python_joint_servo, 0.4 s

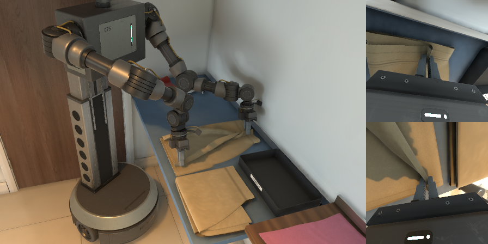R joints 82 -3 -124 78 -64 -17 -61, 541 -74 29, 25 -17 -95, 78 -55 30, 8. L joints 38 0 16 60 9 -85 32, 673 331 27, 23 -10 -97, 78 -57 24, 7. Torso joints 799. Base. Camera 1089 -931 924, -45 70 -56, 82 57 5
right.servo_j([1.433, -0.054, -2.165, 1.360, -1.117, -0.292, -1.060])
right.gripper.move(0.008)
left.servo_j([0.663, 0.008, 0.271, 1.046, 0.149, -1.491, 0.558])
left.gripper.move(0.007)
torso.move(0.799)
base.move(0.000, 0.000, 0.000)

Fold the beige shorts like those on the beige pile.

right.servo_j([1.440, -0.039, -2.166, 1.350, -1.108, -0.282, -1.086])
right.gripper.move(0.028)
left.servo_j([0.681, 0.006, 0.264, 1.016, 0.148, -1.478, 0.560])
left.gripper.move(0.020)
